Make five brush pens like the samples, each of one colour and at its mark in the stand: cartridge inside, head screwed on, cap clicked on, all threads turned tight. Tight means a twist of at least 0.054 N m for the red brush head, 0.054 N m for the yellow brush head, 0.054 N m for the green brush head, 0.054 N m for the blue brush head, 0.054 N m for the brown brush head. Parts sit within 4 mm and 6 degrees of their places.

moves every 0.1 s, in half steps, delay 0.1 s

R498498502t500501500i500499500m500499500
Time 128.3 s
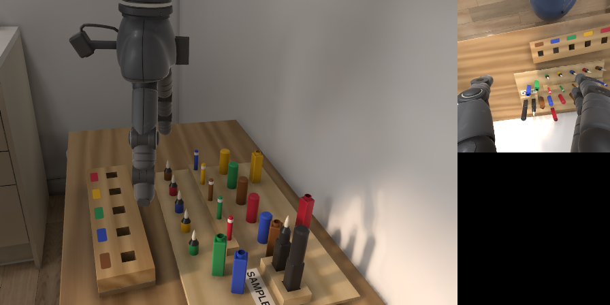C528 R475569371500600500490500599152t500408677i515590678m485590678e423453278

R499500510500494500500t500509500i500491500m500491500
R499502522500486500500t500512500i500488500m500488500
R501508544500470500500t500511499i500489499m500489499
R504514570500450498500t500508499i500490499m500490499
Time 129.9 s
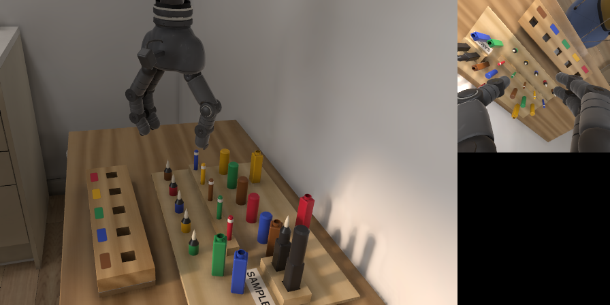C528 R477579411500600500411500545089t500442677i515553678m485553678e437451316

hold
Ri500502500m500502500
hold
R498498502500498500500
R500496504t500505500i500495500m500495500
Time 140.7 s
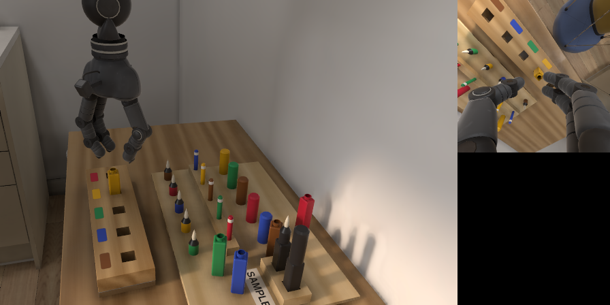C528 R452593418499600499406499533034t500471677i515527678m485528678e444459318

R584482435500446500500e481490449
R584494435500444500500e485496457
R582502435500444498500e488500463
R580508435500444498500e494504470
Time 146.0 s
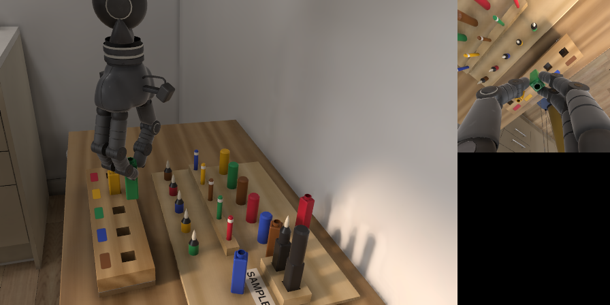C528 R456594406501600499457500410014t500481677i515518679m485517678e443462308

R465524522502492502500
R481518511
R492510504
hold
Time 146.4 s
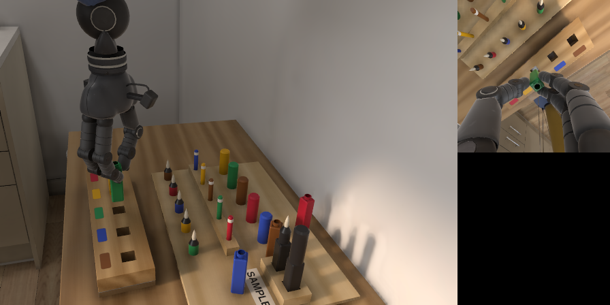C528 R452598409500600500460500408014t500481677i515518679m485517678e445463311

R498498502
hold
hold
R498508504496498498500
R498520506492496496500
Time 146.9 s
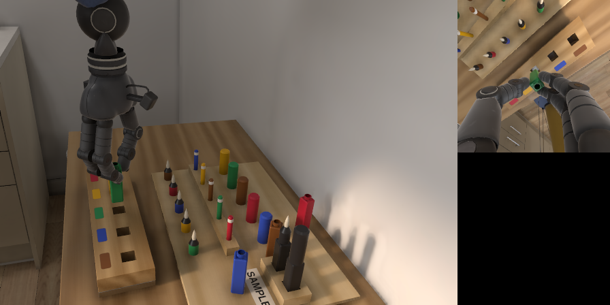C528 R452599409500600500460500408014t500481677i515518679m485517678e445464311

R498520506
R498514504496498498500
R498506500
hold
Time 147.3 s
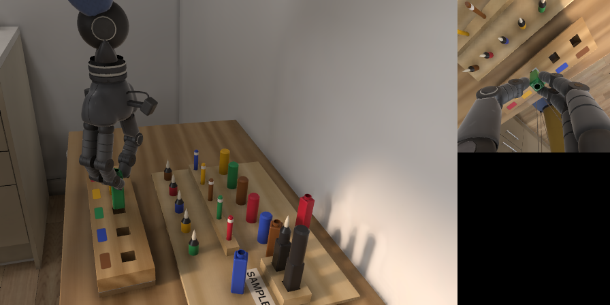C528 R452603409502600496462497407014t500481677i515518679m485517678e447465317

R496498502
hold
hold
hold
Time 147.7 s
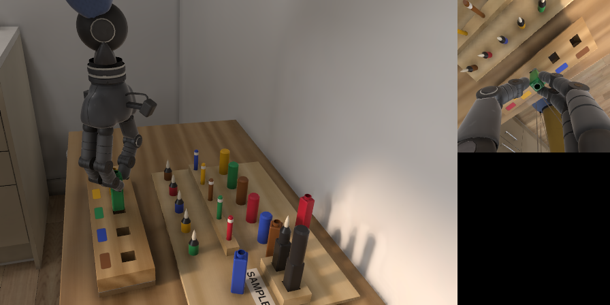C528 R451603409503600496462497407014t500481677i515518679m485517678e447465317

R498500502
R498504502498502500500
R498508502
R498514504
R498524502
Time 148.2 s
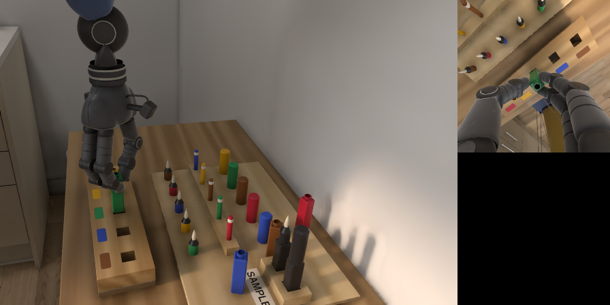C528 R451605409502600495462496408014t500481677i515518679m485517678e448467318

R498530502
R498526502
R498516502e506510504
R498506500
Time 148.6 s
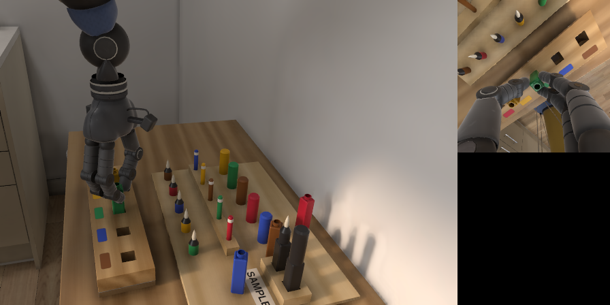C528 R451611409502600495462496408014t500481677i515518679m485517678e450470320

hold
R498500502t500501500i500497498m500499501
Rt500502499i500497497
Rt500502499i500498498
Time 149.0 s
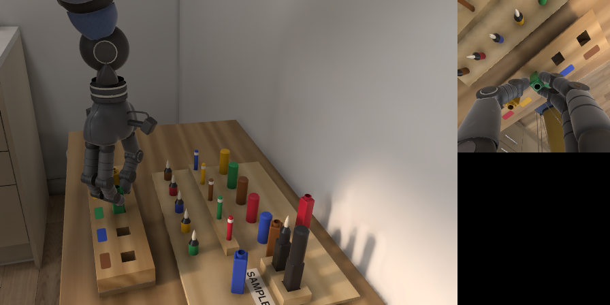C528 R451612409502600495462496408015t500480677i515519679m485518678e450470320

Rt500501499i500499500m500499499
Rt500500499i500500501m500500499
Rt500499500i500501501m500501499
R498496502t500497500i500502500m500503499
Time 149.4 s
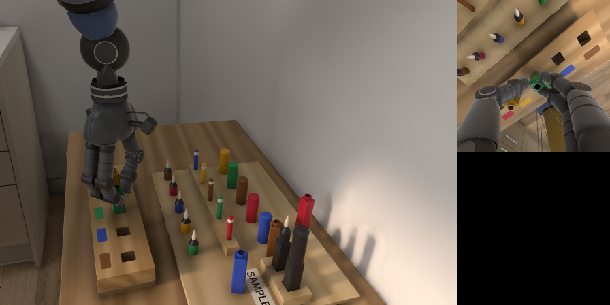C528 R451612409502600495462497408017t500480677i515520679m485519678e450470320

R498478502t500496500i500504500m500504499
R498454500t500491500i500510499m500510500
R504420496t500493500i500507499m500507500
R515400491500502500500t500496500i500504499e460444465
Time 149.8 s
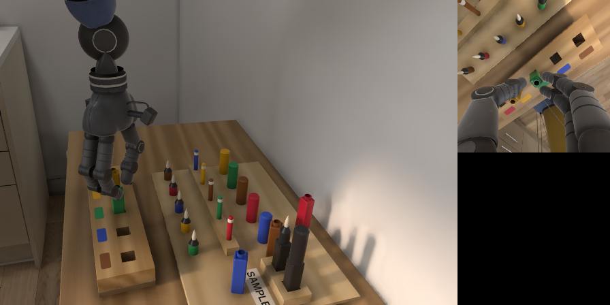C528 R452602409503600495462497408033t500472677i515528679m485527678e447465316

R548418469502508500500e465462450
R581452447502514500500i500499500e478492437
R600480432502518502500e490514437
R604494430502518502500e495522446
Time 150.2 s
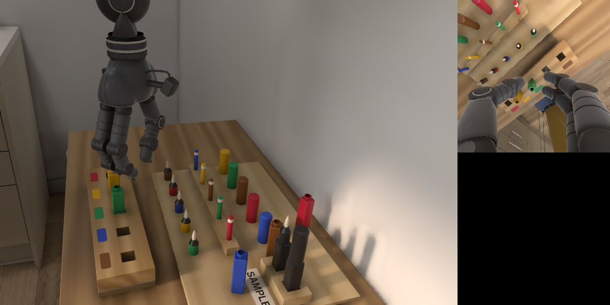C528 R465590400502600497455498411034t500471677i515528678m485528678e441459307

R602504432502516500500e501526454
R600510434500516498500e504528464
R598516434500518498500e508532470
R596524436502516498500e509534477
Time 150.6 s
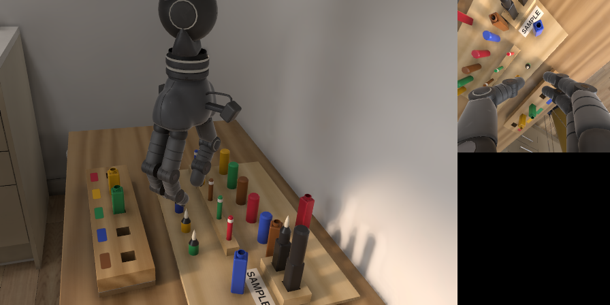C528 R491593383500600498442499418034t500471677i515527678m485528678e441466295

R586530443502514498500
R573534452500512498500
R552532465500510498500
R531528480500506498500e519542491
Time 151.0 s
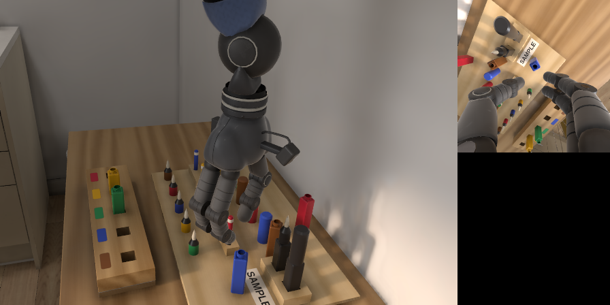C528 R506599373499600500435499424034t500471677i515527678m485528678e443471293

R515518491e517542489
R504510498e513534491
R498504502
hold
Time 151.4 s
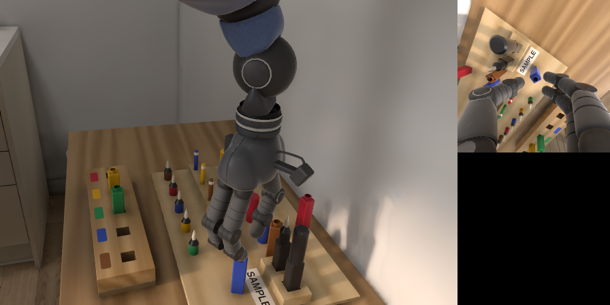C528 R510603371500600500434500425034t500471677i515527678m485528678e446478290

hold
hold
R498510502500502500500
R498526502
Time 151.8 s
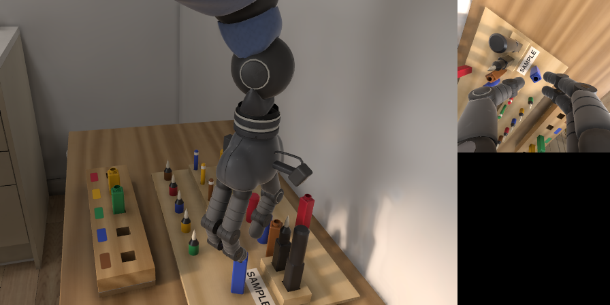C528 R510604371500600500434500425034t500471677i515527678m485528678e446479290

R498536502
R498536502
R496526502
R496512502
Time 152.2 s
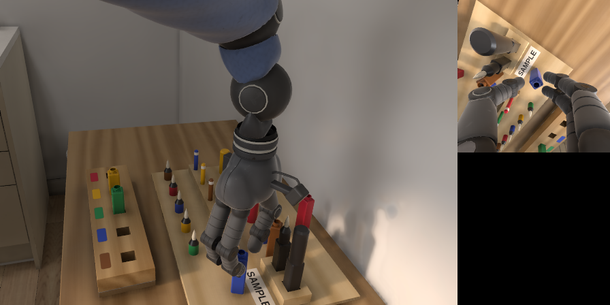C528 R510612371500600500433500425034t500471677i515527678m485528678e448483290

R498504502
hold
hold
hold
Rt500511500i500491500m500492501
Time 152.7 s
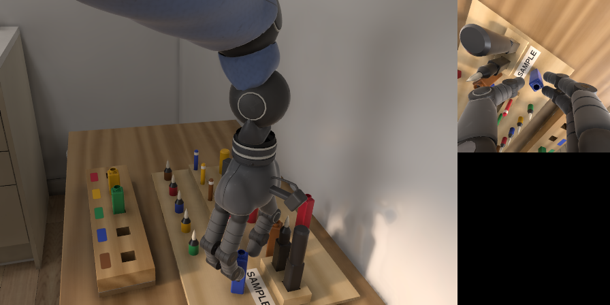C528 R510613371500600500433500425034t500471677i515527678m485528678e448485290

hold
Ri500491500m500491501
Rm500494500
Rt500504499i500493499
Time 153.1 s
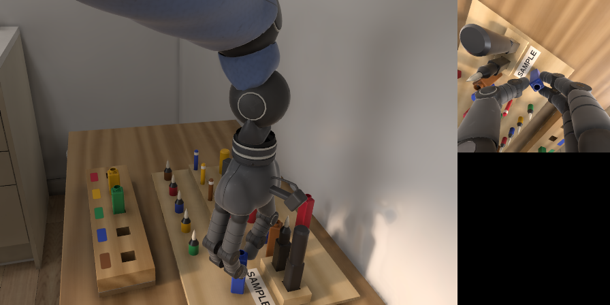C528 R510613371500600500434500425017t500480677i515520679m485519679e448485290

Rt500506499i500490498m500497499
Rt500508498i500488497m500496498
Rt500509497i500487495m500495497
Rt500510496m500495497
Rt500512495m500495498
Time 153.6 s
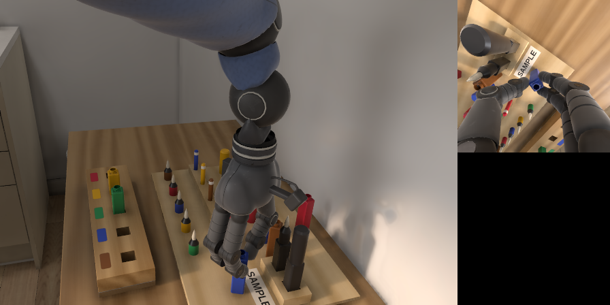C528 R510613371500600500433500425014t500480678i515518679m485516678e448484290

hold
hold
R496480502
R490462505500498500500
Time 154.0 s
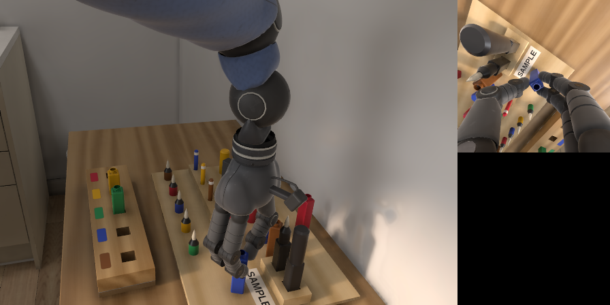C528 R510613371500600500434500425013t500481677i515518679m485516677e448484290

R463450518500490500500
R434446530498484500500
R413448539498480500500e480460499
R405456544500476500500e480462497
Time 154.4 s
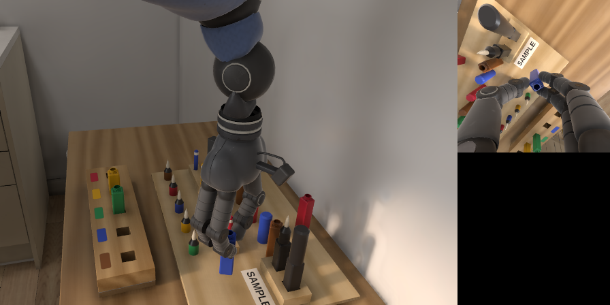C528 R500603375501600500440500420013t500481677i515518679m485516677e444476289

R399466544500474502500e486472501
R399472544500474502500e490476505
R399478546500474502500e493480510
R401484546500476502500e497484514
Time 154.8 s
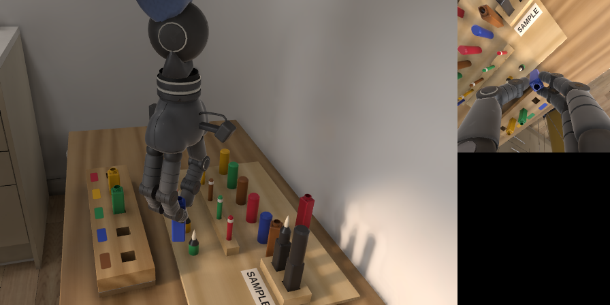C528 R478596384501600500457500410013t500481677i515518679m485516677e441469290

R411496543500478502500e503492516
R426506535500482502500e507500516
R446512525500486504500e509506513
R467514516502492502500e508510504
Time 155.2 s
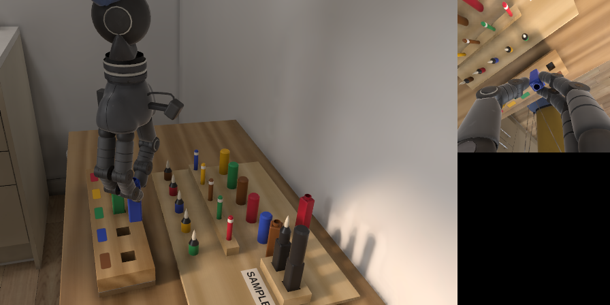C528 R462595391501600499470500405013t500481677i515518679m485516677e441467293

R481512509
R492508504500498502500
hold
hold
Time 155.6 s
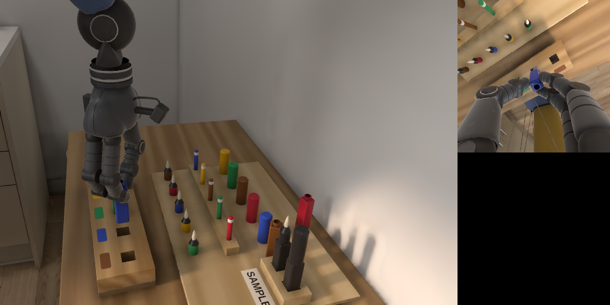C528 R457599393500600500474500403013t500481677i515518679m485516677e442468295

hold
hold
R498510504
R496522504498498498500
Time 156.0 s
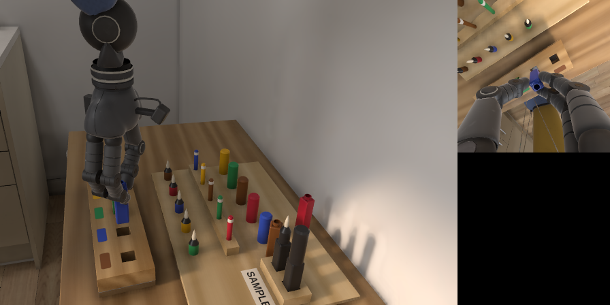C528 R457600393500600500474500403013t500481677i515518679m485516677e443469295

R498522504496498498500
R498514504
hold
R496500500500500498500
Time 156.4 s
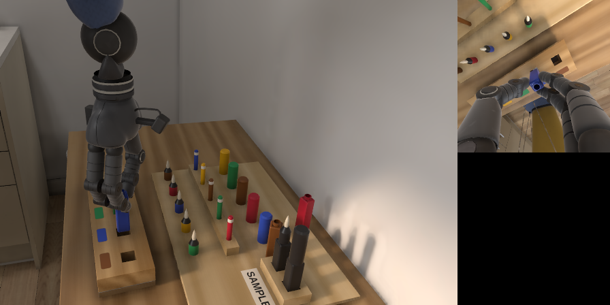C528 R457604394500600498475498403013t500481677i515518679m485516677e445471298

hold
R498498502
hold
hold
R498500502
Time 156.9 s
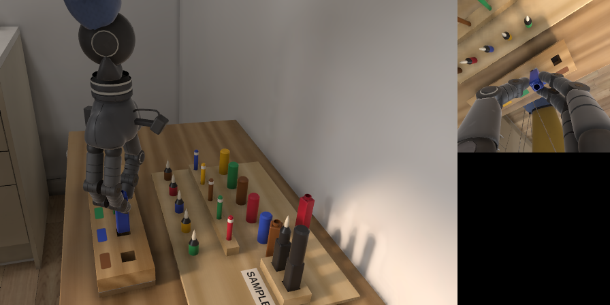C528 R457604394501600498475498403013t500481677i515518679m485516677e445471298

R498502502
R498508502
R498514502
R498524502
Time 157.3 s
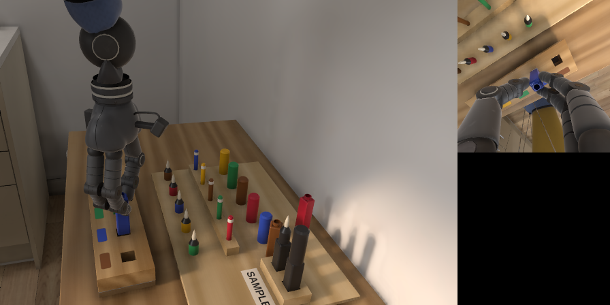C528 R457606394501600498475498403013t500481677i515518679m485516677e446472298

R498530502
R498526502
R498516500
R498506500e500500504
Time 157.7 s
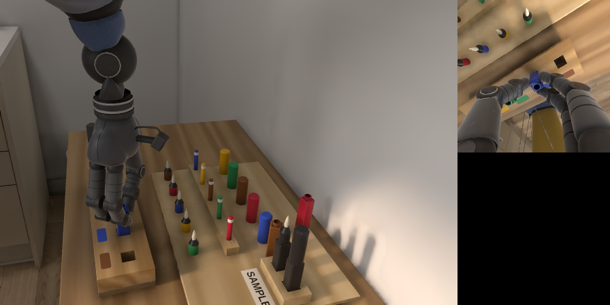C528 R457612394501600498475498403013t500481677i515518679m485516677e448476299

R498500502e500498504
Re502506500
R498500502
Rt500501500i500499500m500500501
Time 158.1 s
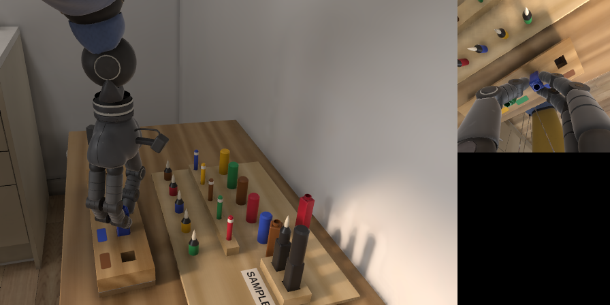C528 R457612394501600498475498403013t500481677i515518679m485516677e448475299

Rt500501500
Rt500499500i500501500m500501500
Rt500499499i500501499m500502499
R498496502t500497499i500503499m500503499
R498478502t500496500i500504500m500505500
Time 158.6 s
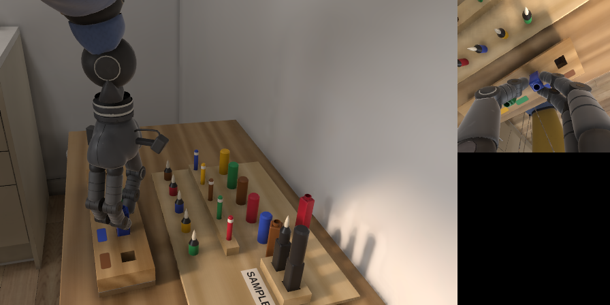C528 R457612394501600498475498403018t500479677i515521679m485518677e448475299

R498454502t500491500i500509500m500510501
R504420502498504500500t500493500i500506500m500508501
R518398501498508500500t500496500e465446486
R556416499500524500500e475464486
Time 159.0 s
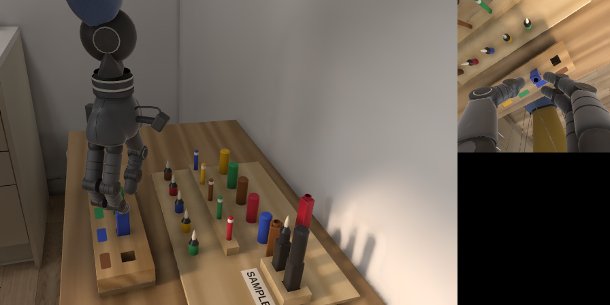C528 R459597394501600498472498404034t500471677i515528679m485527678e442466297

R596450496502540500500e494494496
R621480495502548500500
R625494496500552500500
R623504496500552498500
